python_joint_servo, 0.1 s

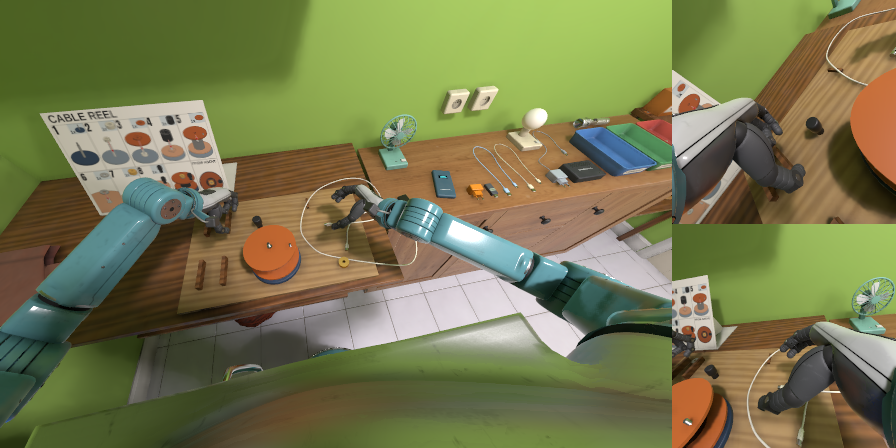R joints 23 42 -45 120 15 -45 95, 465 -88 956, 19 74 -65, 97 -25 0, 76, tips 15 1 124, 24 92 125, 6 92 125. L joints 38 37 -41 98 38 -65 21, 531 197 910, -1 -3 -100, -94 33 0, 34, tips 16 -10 119, 17 -73 108, 6 -44 74. Torso joints 370. Base. Camera 118 -14 1414, 55 -11 -83, -20 -98 0
right.servo_j([0.400, 0.731, -0.794, 2.093, 0.267, -0.789, 1.658])
right.gripper.move(0.076)
right.move_thumb(0.015, 0.001, 0.124)
right.move_index(0.024, 0.092, 0.125)
right.move_middle(0.006, 0.092, 0.125)
left.servo_j([0.671, 0.639, -0.715, 1.711, 0.670, -1.139, 0.361])
left.gripper.move(0.034)
left.move_thumb(0.016, -0.010, 0.119)
left.move_index(0.017, -0.073, 0.108)
left.move_middle(0.006, -0.044, 0.074)
torso.move(0.370)
base.move(0.000, 0.000, 0.000)

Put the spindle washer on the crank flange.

right.servo_j([0.400, 0.732, -0.794, 2.092, 0.268, -0.788, 1.658])
right.move_middle(0.006, 0.093, 0.125)
left.servo_j([0.688, 0.613, -0.705, 1.593, 0.639, -1.097, 0.364])
left.gripper.move(0.024)
left.move_thumb(0.016, -0.020, 0.107)
left.move_index(0.017, -0.072, 0.108)
left.move_middle(0.006, -0.043, 0.075)
